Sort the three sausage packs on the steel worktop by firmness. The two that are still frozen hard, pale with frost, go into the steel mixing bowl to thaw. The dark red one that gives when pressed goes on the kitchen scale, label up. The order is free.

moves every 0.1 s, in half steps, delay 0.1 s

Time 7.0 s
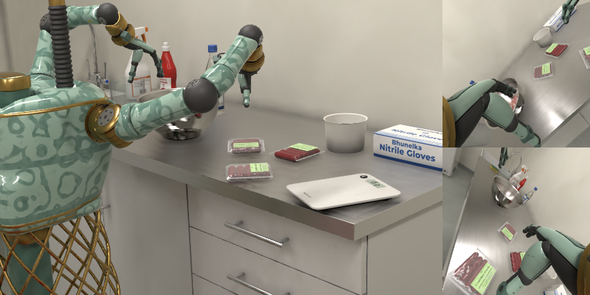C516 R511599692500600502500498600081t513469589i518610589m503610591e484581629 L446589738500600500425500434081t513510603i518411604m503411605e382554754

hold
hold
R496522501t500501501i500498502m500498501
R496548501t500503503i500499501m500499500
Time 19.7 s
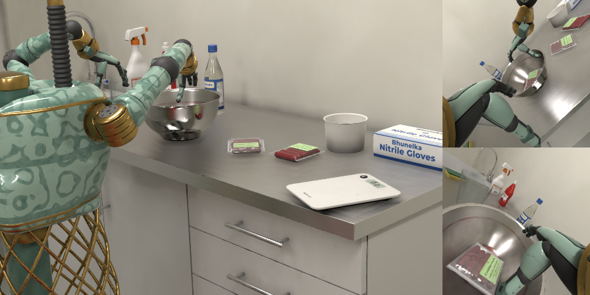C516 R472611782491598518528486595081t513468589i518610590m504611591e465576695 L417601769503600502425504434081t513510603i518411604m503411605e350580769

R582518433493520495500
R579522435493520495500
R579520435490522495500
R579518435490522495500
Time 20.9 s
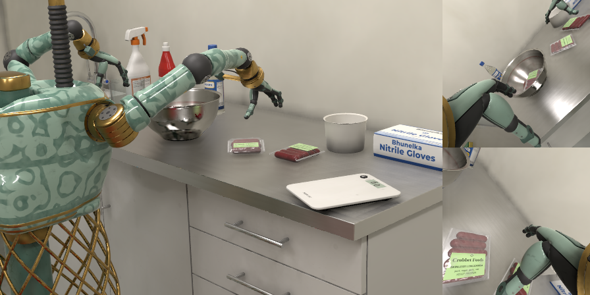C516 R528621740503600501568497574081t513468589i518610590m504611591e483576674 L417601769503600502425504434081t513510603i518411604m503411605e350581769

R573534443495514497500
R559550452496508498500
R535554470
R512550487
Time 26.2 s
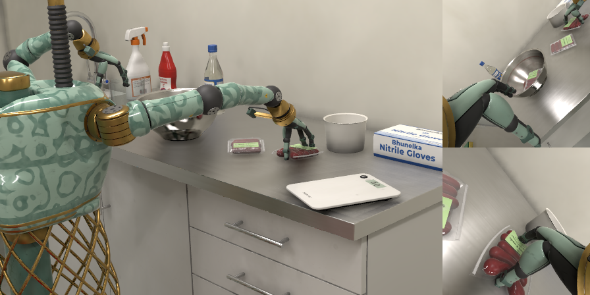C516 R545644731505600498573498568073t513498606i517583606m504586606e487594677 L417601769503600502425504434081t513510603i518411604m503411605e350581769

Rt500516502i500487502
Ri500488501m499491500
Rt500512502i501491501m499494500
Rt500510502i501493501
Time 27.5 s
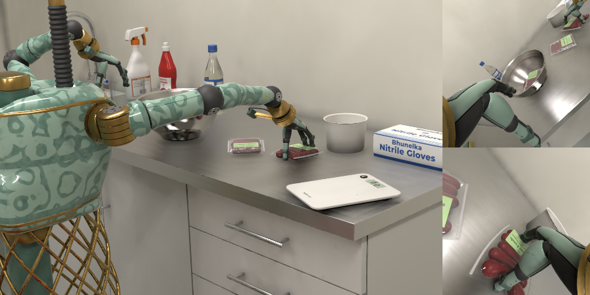C516 R545645730505600498573498568080t513493604i517584605m504587605e487594677 L417601769503600502425504434081t513510603i518411604m503411605e350581769

R493482495500502500500t500504501
R492462491500504500500m500496501
R489450472500508500500e502458469
R489448447500514500500e507444447
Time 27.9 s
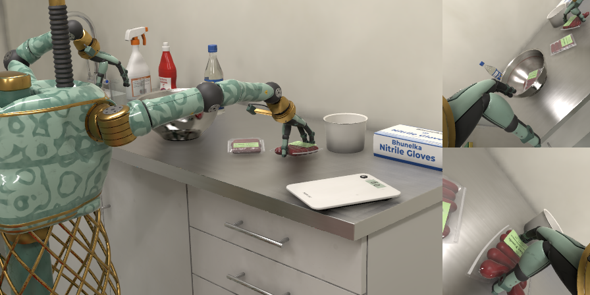C516 R545641730504600497574499567081t513490603i517585605m504587605e487591676 L418601769503600502425504434081t513510603i518411604m503411605e350581769

R499466419502522499500m500496500e505448438
R510488397500528500500t500507502e504464436
R514498390498530501500i500496501m500495500
R517500394498532501500
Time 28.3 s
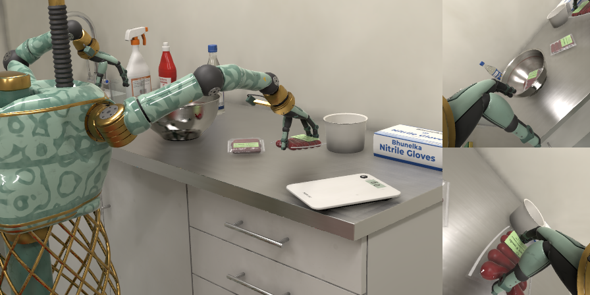C516 R546634711504600497585498552081t513490603i517585605m504587605e488577658 L417601769503600502425504434081t513510603i518411604m503411605e349581769

R517502394500532500500
R517500394500530500500t499510503i500495501
R517498394497530500500t500520504i500488502m500491501
R517500394497530500500t500533503i500480502m500487501e496504456
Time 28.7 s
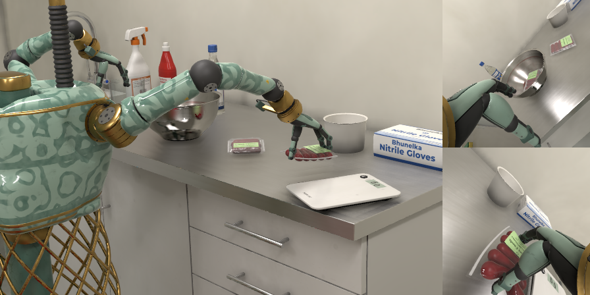C516 R551634688503600497595498530081t513491604i517584605m504586605e486574646 L418601769503600502425504434081t513510603i518411604m503411605e350581769

R517500394500530500500t501534502i500478501m500486500e498510454
R517500394498530501500t500524501i500485501m499490500e496510461
R518498395497530500500t500512501i501493501m499495500e496510467
R517500396497530500500t499506500i501496500m499497500e498514470
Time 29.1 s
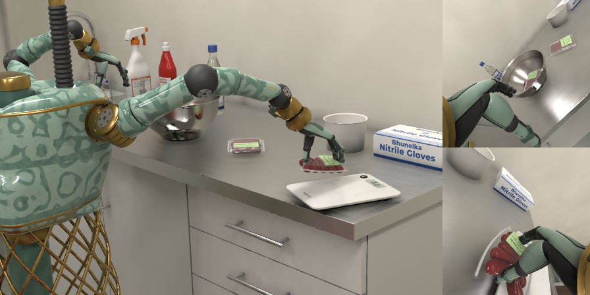C516 R555634664501600496600499508063t513503606i516577606m504581605e485575635 L418601769503600502425504434081t513510603i518411604m503411605e350581769

R513508407499522498500t499503500i501498500
R512516424499512498500t499502500i501498500m499497500
R507524452t500503500i501498500m499497500
R500528479t500503501i501499500m499498500
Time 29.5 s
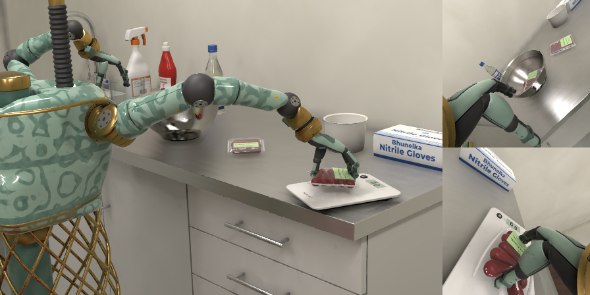C516 R559637645501600496600499494074t513495605i517581606m504584605e484580629 L418601769503600503425504434081t513510603i518411604m503411605e350581769

R497518497t500497499i501505498m500504498
R496504501t501486494i500517492m500516493
Rt501480489i500524488m500519491
Rt500481487i500521488m500518490
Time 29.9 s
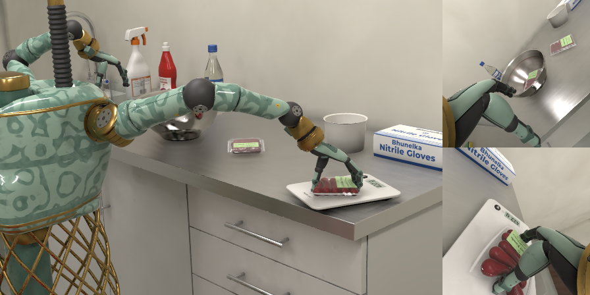C516 R559640644501600495600498494081t513486602i518591601m504593601e485581629 L417601769503600502425504434081t513510603i518411604m503411605e350580769

Rt498489492i500512493m500512493
Rt499496496i500504497m500506496
hold
hold
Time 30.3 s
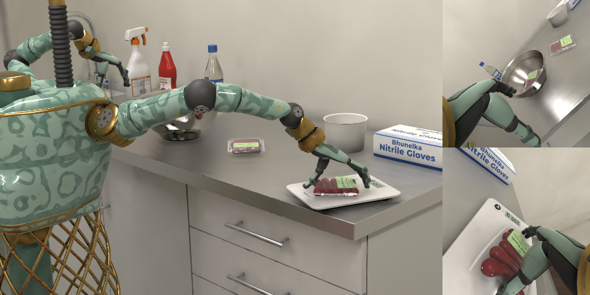C516 R559641644501600495600499494081t512471592i518608592m504608593e485581629 L418601769503600503425504434081t513510603i518411604m503411605e350581769

hold
hold
hold
hold
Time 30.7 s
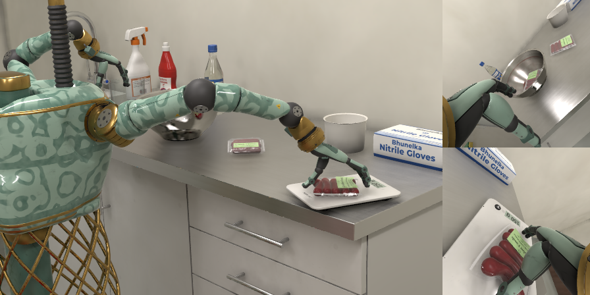C516 R559641644501600495600499494081t513471592i518607592m504608593e485581629 L418601769503600503425504434081t513510603i518411604m503411605e350581769

R496498501
R495498504
hold
R496498501
hold
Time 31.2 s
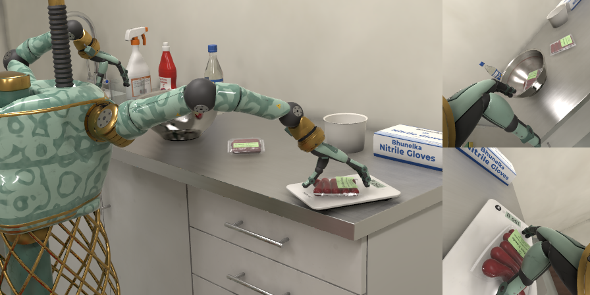C516 R559641645501600495600499494081t513471592i518607592m504608593e485581630 L418601769503600503425504434081t513510603i518411604m503411605e350581769

hold
R496478501t500502501i500498501m500499500
R492460506t500509506i500493504m500496502
R479464534502500499500t500503502i500498502m500499501
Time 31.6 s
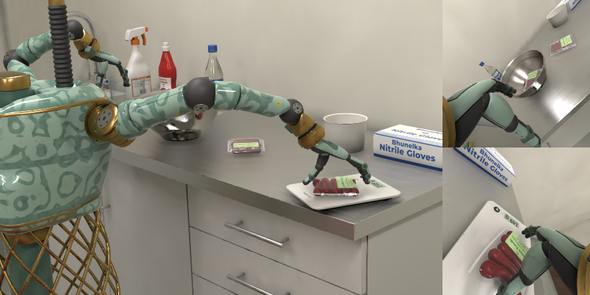C516 R559638645501600495600499494081t513472592i518606592m504608593e485580630 L418601769503600503425504434081t513510603i518411604m503411605e350581769

R464478565504500499500t500510506i500493504m500496502e493472516
R456490584507500499500t500497498i500502499m500500501
R454496591507498499500t500503501i500496502m500498501
R454500591507498499500t500495497i500504498m500501500 L497500500
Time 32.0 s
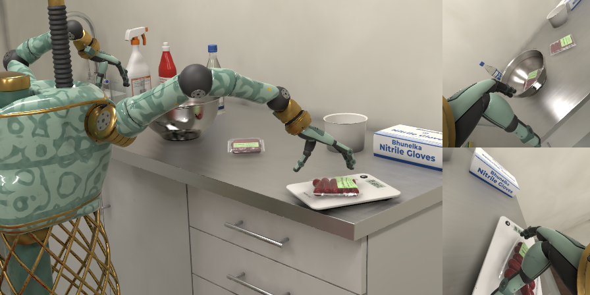C516 R551633663502600499600498494081t513477595i518603595m504605595e482571635 L417601769503600503425504434081t513510603i518411604m503411605e350581769

R454500591507500499500
R454500591507498499500i500503498e499482551
R454500591507498499500e500488552
R454500591507498499500e498490557
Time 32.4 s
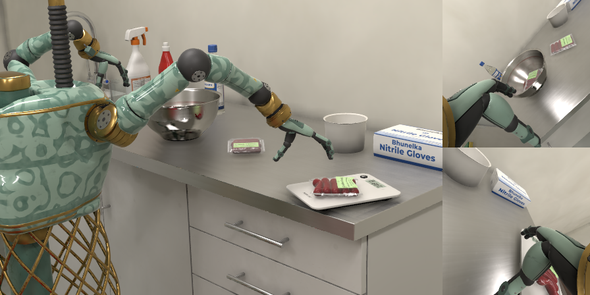C516 R542634683504600503600497495081t513474594i518605594m504606595e481566646 L417601769503600503425504434081t513510603i518411604m503411605e350581769

R454500591508498501500
R456500590508498501500
R456500590507498499500
R455500589507498499500
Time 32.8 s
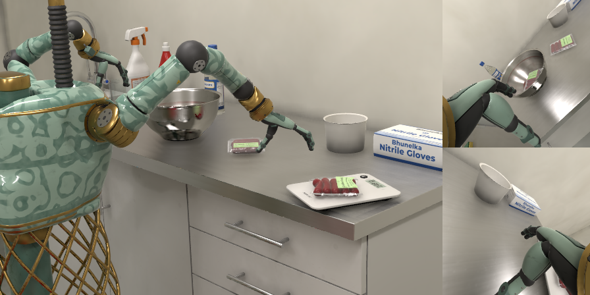C516 R533634704504600508600496496081t512474594i518605594m504606595e479564660 L417601769503600503425504434081t513510603i518411604m503411605e350581769

R455498589507498499500
R456498590507498499500e491516563
R457500589508500501500
R459500588508500501500
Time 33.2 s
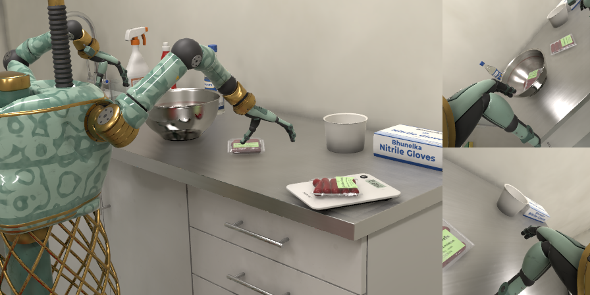C516 R524634723505599512600496497081t512474594i518605594m504606595e477565671 L417601769503600502425504434081t513510603i518411604m503411605e350581769

R457500589507498499500
R458500586
R461500581506498500500
R469500566
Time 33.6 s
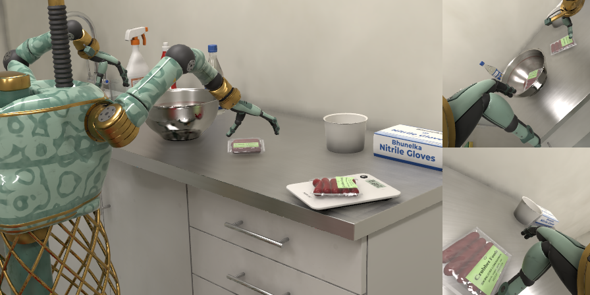C516 R514634745505599517600496497081t512474594i518605594m504606595e470572688 L417601769503600502425504434081t513510603i518411604m503411605e350581769

R478500545
R488498520
R494498502
hold
